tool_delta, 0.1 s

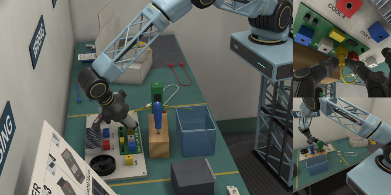R -109 826 1268, 34 85 40, -68 -7 73, 10, tips 0 -19 175, 30 94 176, 0 14 178, -30 94 176. Base. Camera 893, -2 49 87, 100 5 0

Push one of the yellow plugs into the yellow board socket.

R499501499500500500501t500498500i500500500m500501499r500500500 B500500500
